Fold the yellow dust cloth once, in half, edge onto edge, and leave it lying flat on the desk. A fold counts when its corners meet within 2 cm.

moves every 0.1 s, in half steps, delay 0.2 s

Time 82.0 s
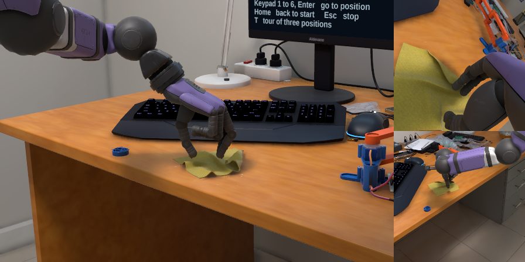C515 R501586533501600495599499489034t515523622i524572623m506572623r491531578l482532571e442520475

hold
hold
hold
R500504500
R500508500
R500510500
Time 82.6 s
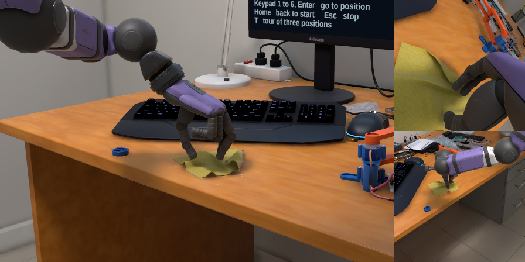C515 R501586533500600495599499488034t515523622i524572623m506572623r491531578l482532571e442519475

R500508500
R500508500
R500510500
R500510500
R500508500
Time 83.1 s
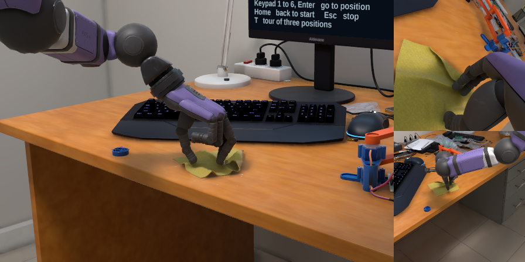C515 R501589533500600495599499488034t515523622i524572623m506572623r491531578l482532571e442519475

R500508500
R500510500
R500500500
hold
hold
